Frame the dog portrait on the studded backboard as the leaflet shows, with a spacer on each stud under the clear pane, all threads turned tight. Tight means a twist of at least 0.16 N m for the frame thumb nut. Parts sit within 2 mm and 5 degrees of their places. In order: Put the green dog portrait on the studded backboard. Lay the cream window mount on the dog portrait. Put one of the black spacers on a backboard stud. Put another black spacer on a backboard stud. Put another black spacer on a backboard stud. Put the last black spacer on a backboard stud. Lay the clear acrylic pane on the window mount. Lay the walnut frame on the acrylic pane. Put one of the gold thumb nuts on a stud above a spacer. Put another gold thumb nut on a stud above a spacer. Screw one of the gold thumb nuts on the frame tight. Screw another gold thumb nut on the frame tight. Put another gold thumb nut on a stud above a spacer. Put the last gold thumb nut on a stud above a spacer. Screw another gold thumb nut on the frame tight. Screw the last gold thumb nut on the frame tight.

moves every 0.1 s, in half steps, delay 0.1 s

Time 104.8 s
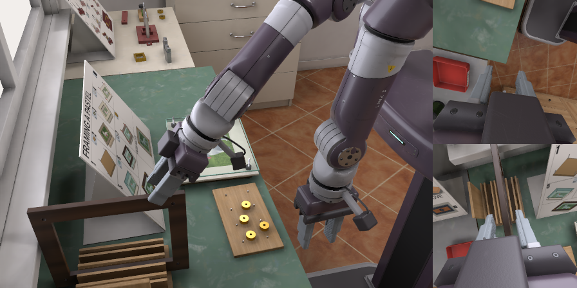C538 R474637385444582491483499599038e552561434 L550659375500600500596500528044e571534380

R473542497
R475538498
R480530497
R487516500
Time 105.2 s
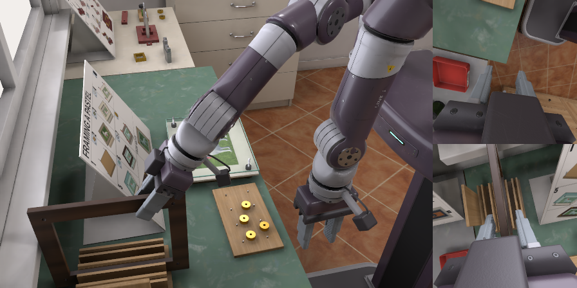C538 R468646384444582491483499599038e547571432 L550659375500600500596500528044e571534380

R497504501
hold
hold
hold
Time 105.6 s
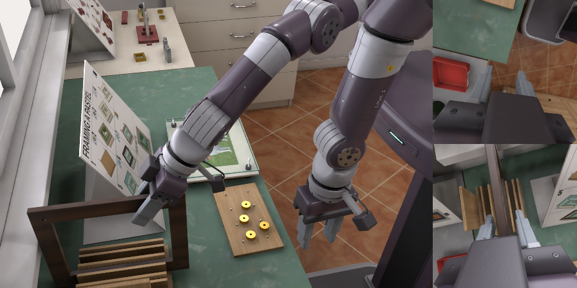C538 R466649384444582491483499599038e546575432 L550659375500600500596500528044e571534380

R501498503500500500462
hold
hold
hold
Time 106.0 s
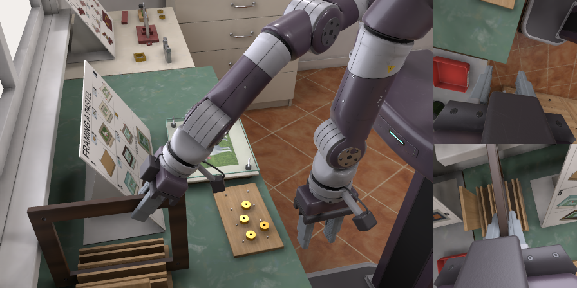C538 R466649384444582491483499599016e546575432 L550659375500600500596500528044e571534380

R501494503
R501474503
R503448503
R504426508499496502500
R506420513500492500500
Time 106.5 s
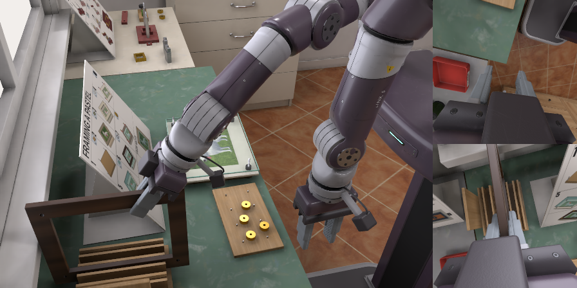C538 R466646383444582491483500599016e546571433 L550659375500600500596500528044e571534380

R511436525501480498500
R515460537499470496500
R521478545499464497500
R526482549502462501500
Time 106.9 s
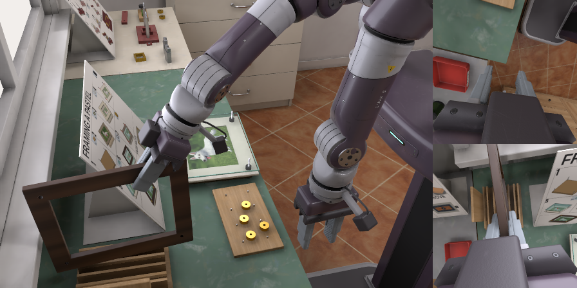C538 R468632388448584482469501595016e548558439 L550659375500600500596500528044e571534380

R533486553504464508500
R538490557506466513500
R545498560509468516500
R550502559513470519500
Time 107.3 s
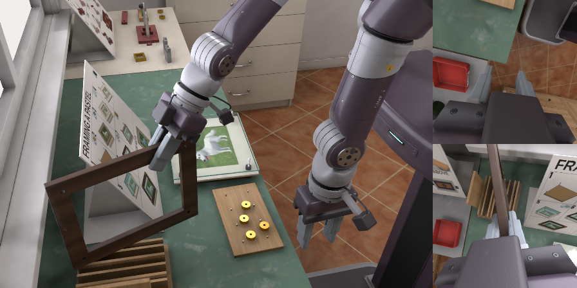C538 R474630398451582470445497583016e552546449 L550659375500600500596500528044e571534380

R557504555516472522500
R561504550516472520500
R564504549516472520500
R561502550518472523500
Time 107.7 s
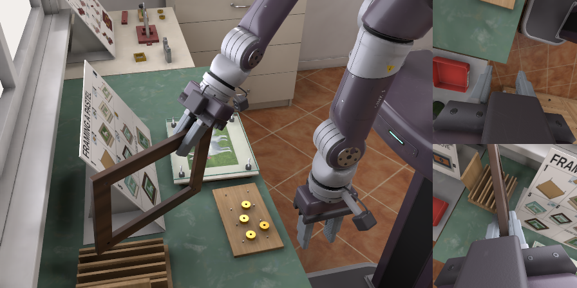C538 R485631409446577466430480568016e560540457 L550659375500600500596500528044e571534380

R554500554516474522500
R545498555514476520500
R533498564514476520500e528482535 Le502500501
R525498576514472522500
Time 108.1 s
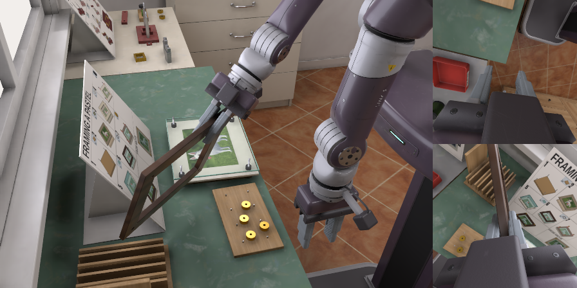C538 R496631420441572463422462551016e575543467 L550658375500600500596500528044e571534380

R521502589513470519500
R518510597511468516500
R516520602511468516500
R512528608513470519500
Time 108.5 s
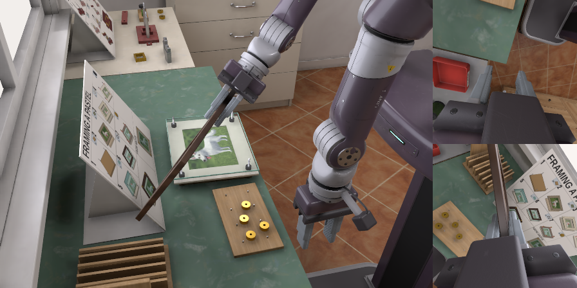C538 R501632437441567455420448529016e575538475 L550659375500600500596500528044e571534380

R510534609511472523500
R508538608510476527500
R506540608507482530500
R505542605506486534500
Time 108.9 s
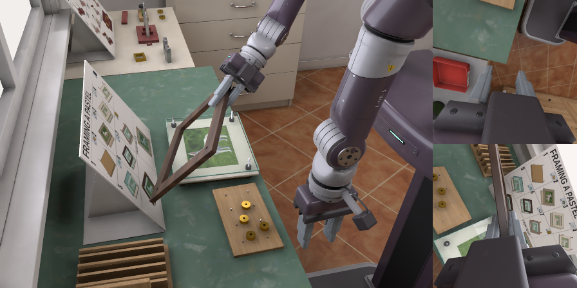C538 R503639458442561446425434507016e569543486 L550659375500600500596500528044e571534380

R508544596501488534500
R512544584497488535500
R515546575494490536500
R517546569494492538500
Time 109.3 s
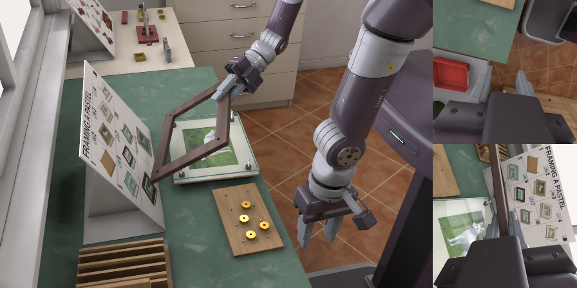C538 R504648478435545439443418500016e565557502 L550659375500600500596500528044e571534380

R521550564494492538500
R525552559495492539500e466596602 Le502500501
R528558556498494537500
R530566554500496538500
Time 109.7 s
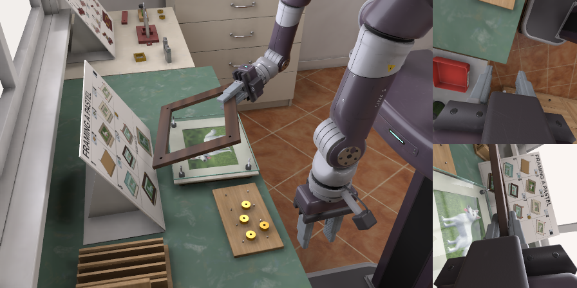C538 R508658491430523432468405500016e561578520 L550659375500600500596500528044e571534380

R531558546502498532500
R529546533502500526500
R517526518501500515500
R506510506
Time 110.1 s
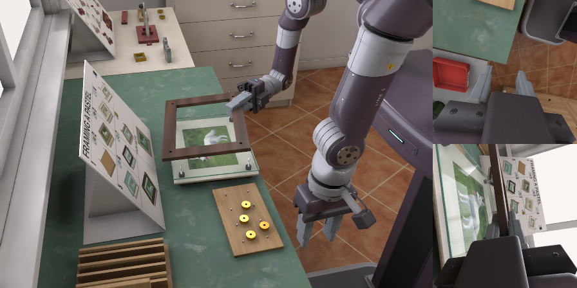C538 R513669501429508430489401500016e564599531 L550658376500600500596500528044e571534380

hold
hold
R503496499499500502500
hold
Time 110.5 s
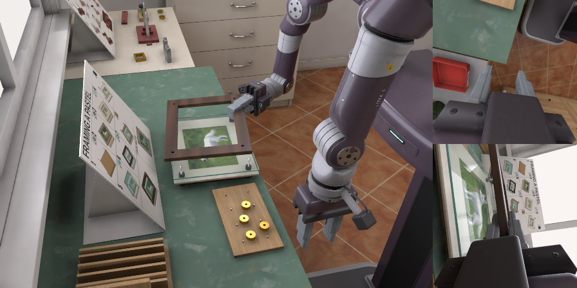C538 R514672502429506430493400499016e565602531 L550659376500600500596500528044e571535380

R505498497499496502500
R515502492499486502500
R518508491499480502500
R508514494499486502500
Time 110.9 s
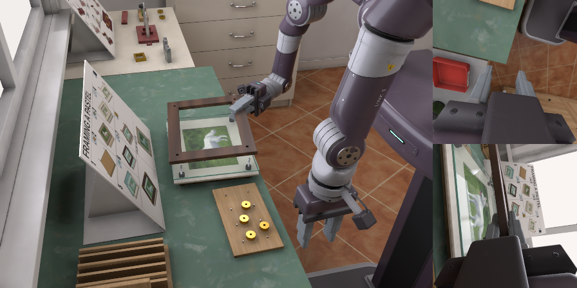C538 R516673502434505425493400499016e565603532 L550659376500600500596500528044e571535380

R496518499
R491518501
R494516500
R498518499
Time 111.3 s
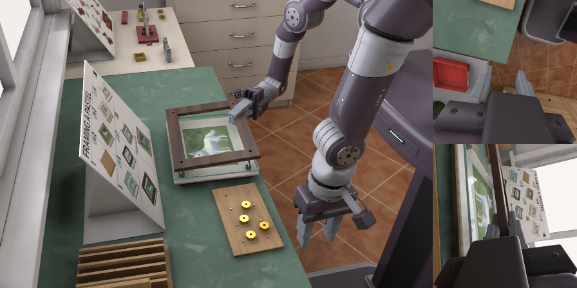C538 R515677502437505422494400499016e564608532 L550659376500600500596500528044e571535380

R501520498
R503510499
hold
hold
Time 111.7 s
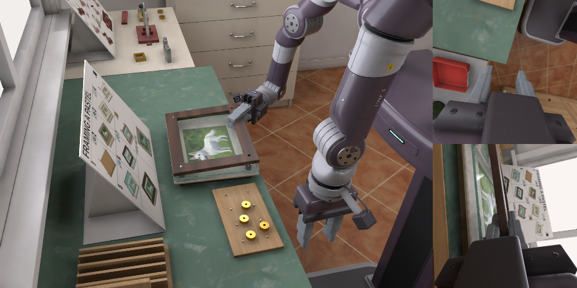C538 R514680502437505423494400498016e564612531 L550659376500600500596500528044e571535380

hold
R503496499497500503500
R503498499497500501510
R503498499499500502507
hold
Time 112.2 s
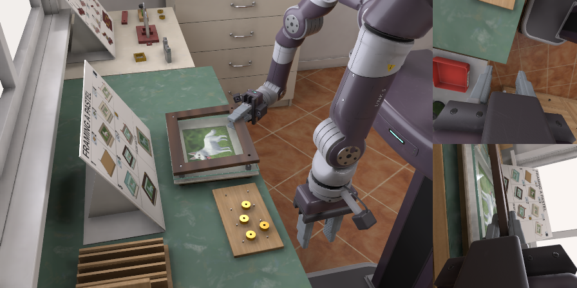C538 R514680502437505423494400499024e564612531 L550659376500600500596500528044e571535380

R513496506
R531496515500500500500
R545498524
R550498527
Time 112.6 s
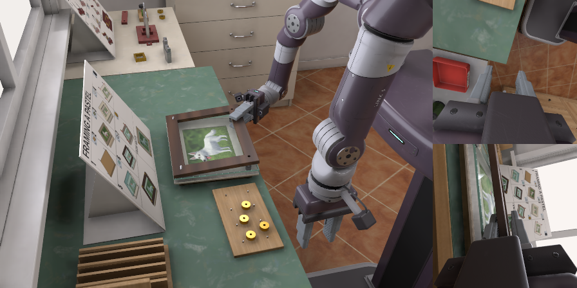C538 R517680503437504423495400499024e566612533 L550659376500600500596500528044e571535380

R549490525
R545480522
R536454518
R525428513
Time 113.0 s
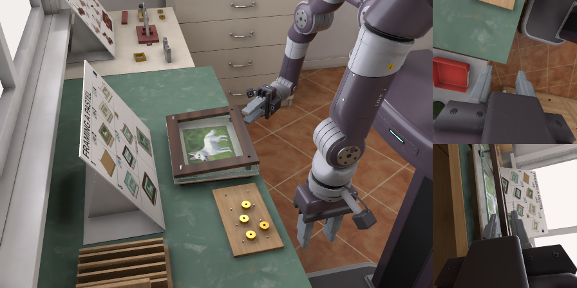C538 R526679509436504423494400499023e573610537 L550658376500600500596500528044e571535380

R515422505
R506434500
R501456498
R501480498
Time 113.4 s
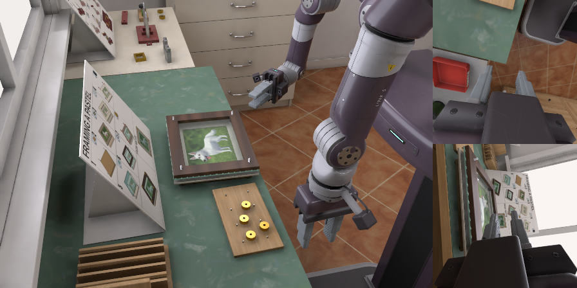C538 R530667511436505423494400499023e575596539 L550659376500600500596500528044e571535380

hold
hold
hold
hold
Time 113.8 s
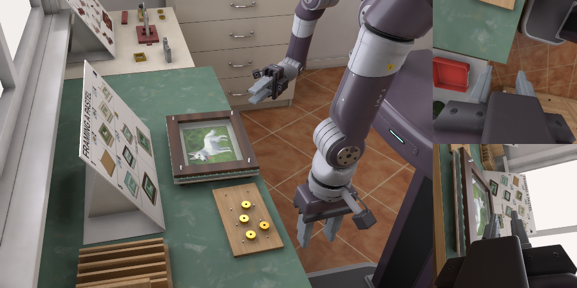C538 R530663511437504423495400499023e575595539 L550658376500600500596500528044e571535380

hold
R501496496
hold
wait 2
B501495500
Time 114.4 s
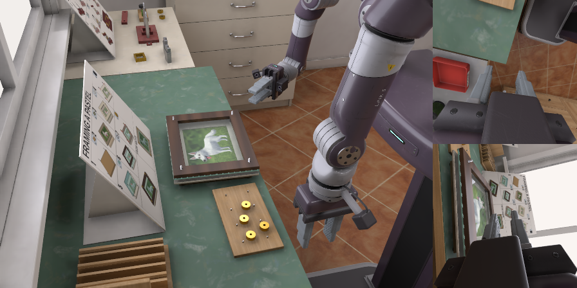C538 R530663510437504423495400499023e575594539 L550658376500600500596500528044e571535380

B503484500
B505469500
B507456500
B509446500
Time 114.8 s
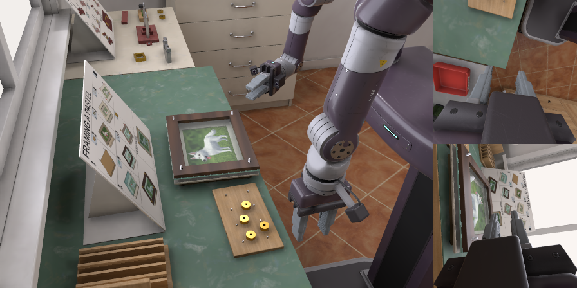C538 R528662515437505423495400498023e573594544 L548659380500600501596500528044e569535386

B510442499
B510442499
B509447500
R504496493 B508455500
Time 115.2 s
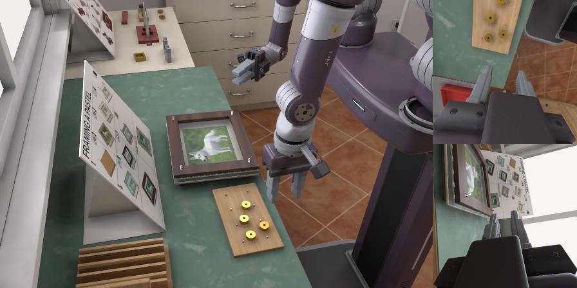C538 R518663539437504423494400499023e564594567 L539658404500600500596500528044e560535408

B506467500
B503481500
hold
hold
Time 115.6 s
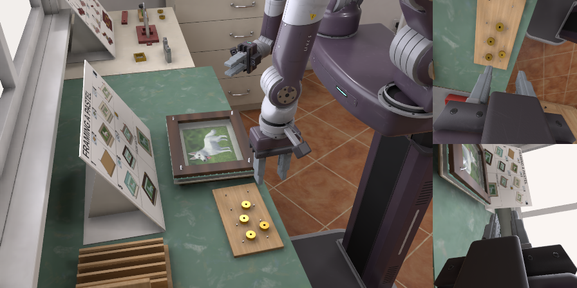C538 R513663553437504423494400499023e559594580 L533658418500600499596500528044e554535421

hold
hold
hold
hold
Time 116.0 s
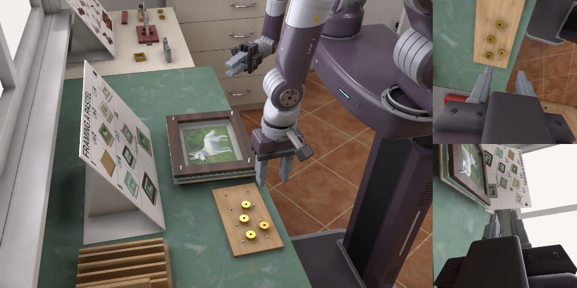C538 R513662552437504423495400499023e559594580 L534659417500600500596500528044e555535422

hold
hold
hold
hold
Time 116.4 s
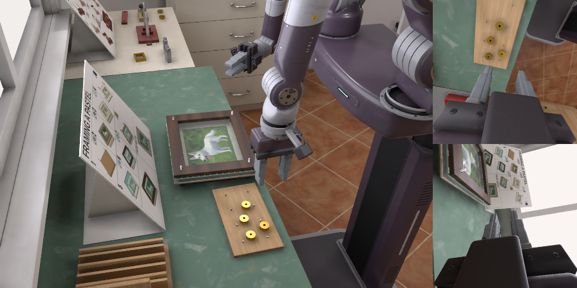C538 R513663552437504423495400499023e559594580 L533658417500600500596500528044e555535422

R485502480506498500500 L504498493500484500500
R468506458515498499500 L507498485500468500500
R451508433524498498500 L510500478500450500500
R441510417530496498500 L513500473500440500490
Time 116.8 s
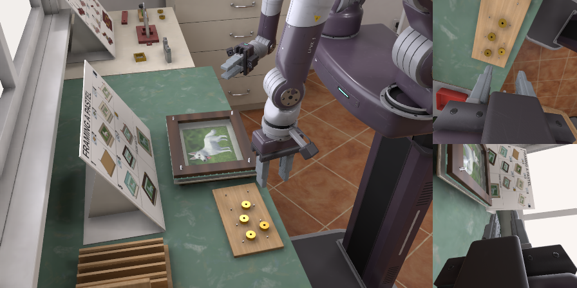C538 R509664547438510422494400492023e555593578 L534658416500600500591500542044e555534421

R438512408535494497500 L514500471500436500500
R439512406537496496506 L513500473500434500496
R441510406538498494500 L513498473500434500500
R443508407538498494500 L515498473500434500500
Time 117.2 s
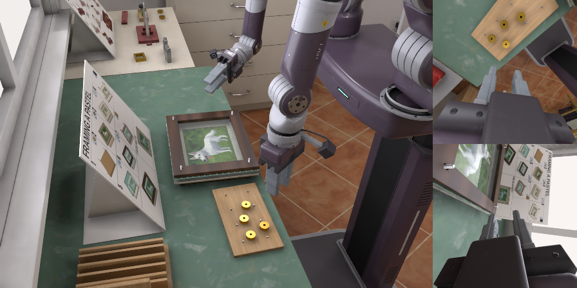C538 R495667528441531425492406468029e543583564 L537659410501600500561500579030e556534417

R445506406540498494500 L515498473500434500500
R448504404539500496500 L515500473500434500500
R452502404537500498500 L515500473500436500500
R455500403535500497500 L515498473500436500500
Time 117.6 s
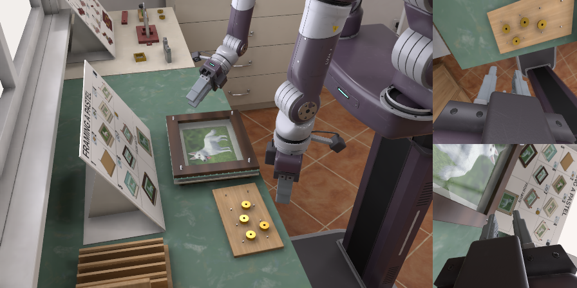C538 R483669508443552436489418443029e536573543 L539659405501600500518500598030e558534413

R457500401535500497500 L515498473500434500500
R460500400537500498500 L515498475500434500500
R464502399537502496500 L515498475500434500500
R471502398537504496500 L515498475500434500500
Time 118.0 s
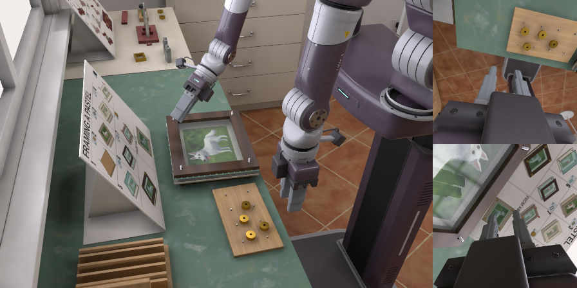C538 R474669488445568451488436424029e535567522 L542659399501600500470500596030e560534409

R486502396536502493500 L515498475500434500500
R506500394534496488500 L515498475500436500500
R534498398529490482500 L515498475500436500500
R556498403522486478500 L515500475498436499500
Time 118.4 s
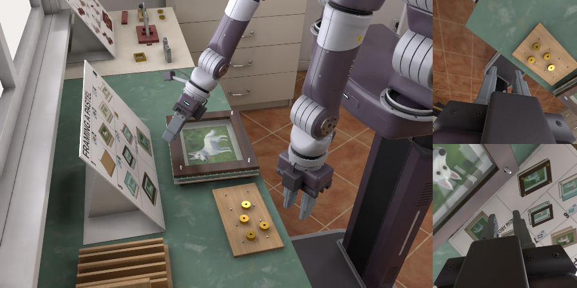C538 R472670467450581470485458411029e538568504 L545658394500600501430500571030e562534406

R572502419516486476500 L514500477498438499500
R579504436513486475500 L513498481499442502500
R588510445515484475500 L515498482499442502500
R599520449517484474500 L515498480500440500500
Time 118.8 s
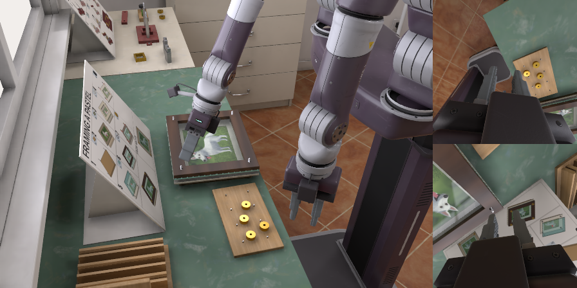C538 R486671450467592477488472405029e536560488 L547659389500600500406500534030e564534402

R605532451518484472500 L513498479500446500500
R605540451520484473500 L511498485500458500500
R601546451519486475500 L506498494500474500500
R594548453520488477500
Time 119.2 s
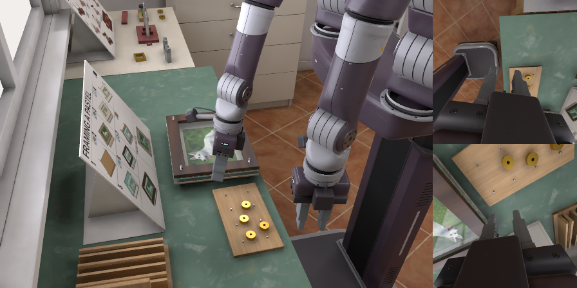C538 R507677439487598488496488401029e536559473 L550659385500600501400500499030e566535399

R578544463516490482500 L501498503498498499500
R558534473513492487500
R535520484507496492500
hold
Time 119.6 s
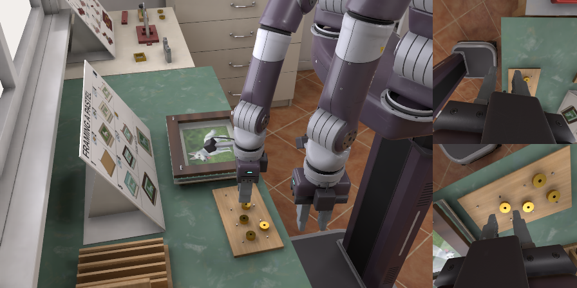C538 R522686432499600500501500400029e542568463 L550659385500600500400500496030e566535399

hold
hold
hold
hold
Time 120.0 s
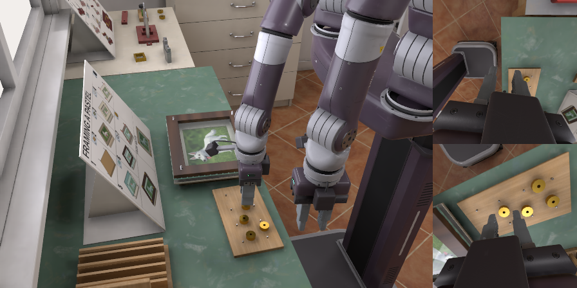C538 R522686431500600500502500400029e543569462 L550659385500600500400500497030e566535399

R499498504 L503496503
R498498506
hold
hold
hold
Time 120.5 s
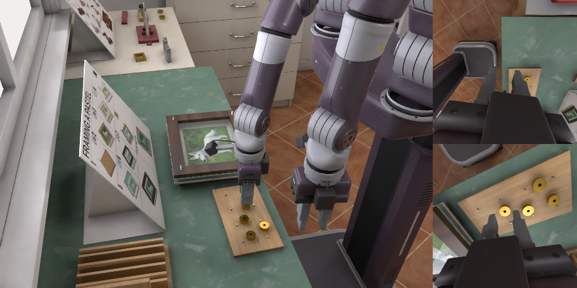C538 R522686432500600500501500400029e542569462 L550658385500600500400500497030e566534400

R504516501
R506534502500502500500
R505540504
R501534503
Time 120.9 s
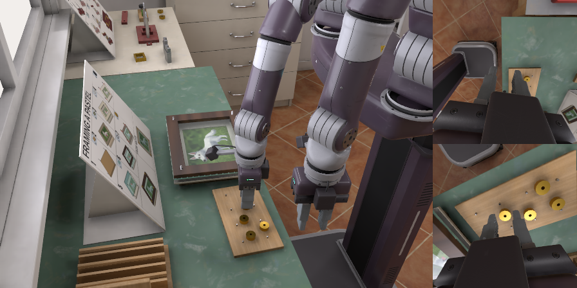C538 R522690432500600500501500400029e542572461 L550658385500600500400500497030e566534400

R501520503
R501506503
hold
hold
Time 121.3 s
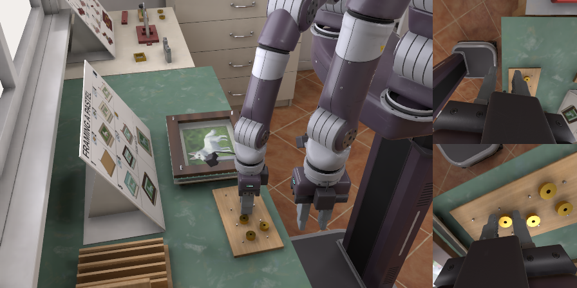C538 R522695432500600500501500400029e542577461 L550658385500600500400500497030e566534400

hold
R501498503500500500471
hold
hold
hold
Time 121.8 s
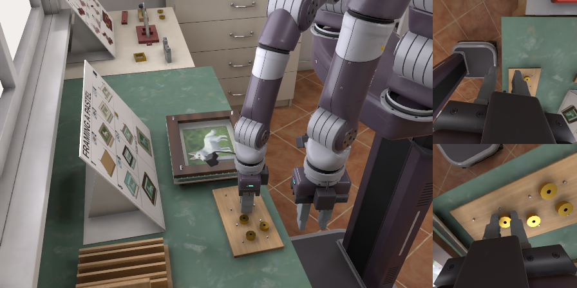C538 R522695432500600500501500400022e542577461 L550658385500600500400500497030e566534400

R501486503
R501466503
R498446518 L501498503
R494436542501502498500
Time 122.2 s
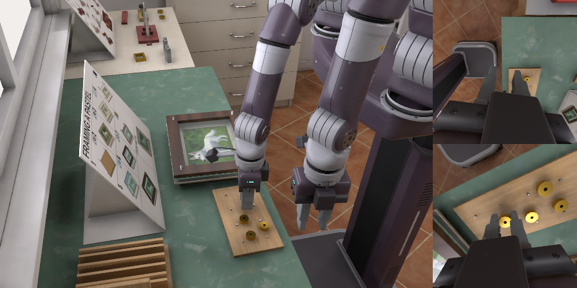C538 R522690432500600500501500400022e542574461 L550658385500600500400500497030e566534400

R492436567503504499500 L496506511500502500500
R490442585503506499500 L485520525497504497500
R490454598503506499500 L474538540497508497500
R490470604503504499500 L463552555498514499500
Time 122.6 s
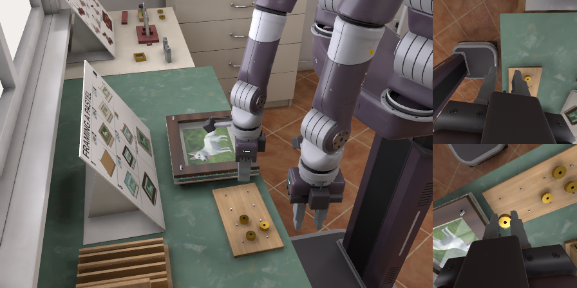C538 R520678446500600500497500400022e540560469 L548662388502600499400502499030e564536400

R491484609503504499500 L459562566500516500500
R492494611503506499500 L457566572499518502500
R494500612503506499500 L459566573499518502500
R496502613503504499500e464490558 L461564571501516503500
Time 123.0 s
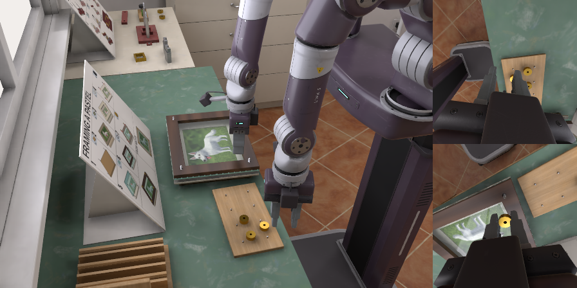C538 R518675468502600501494501400022e535552481 L539675401502600498401503511030e552547407

R499500611502504501500e465490562 L468556563503514503500
R497498611502506501500 L475542549504510506500
R501498610502506501500 L485526531503506505500
R503498611500506500500 L495510515
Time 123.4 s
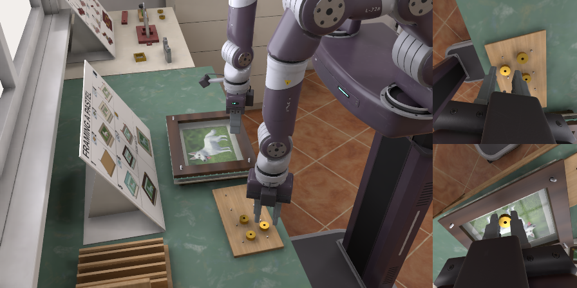C538 R517675491502600501490501400022e528549494 L532686412501600499402501519030e543558415

R504496609499506502500
R504496607499506502500 L504498501502500501500
R503496592501506503500
R502496570502506501500
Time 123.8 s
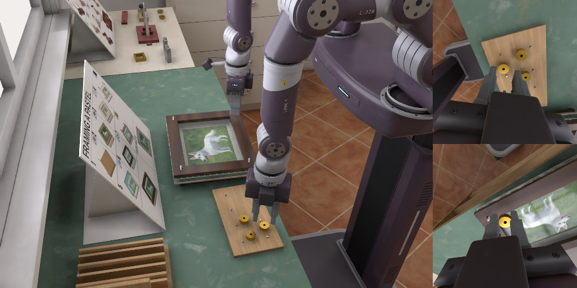C538 R518675510501600500486500401022e525548512 L532686413500600500402500520030e541559416

R501496542
R502498520
hold
R500498500
